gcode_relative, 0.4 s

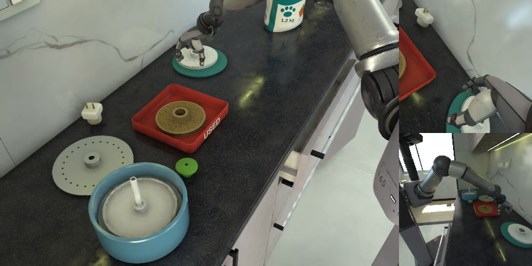R 443 -569 909, 0 1 -100, 85 -53 0, 58, tips 13 3 105, 20 75 106, 5 74 106, -8 33 55. Base. Camera 467 378 1492, -3 -73 -68, -100 7 -3

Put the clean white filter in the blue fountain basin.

G91 G1 X-18.1 Y-77.3 Z-8.4 A-0.4 B0.1 C-15.0 S58.9
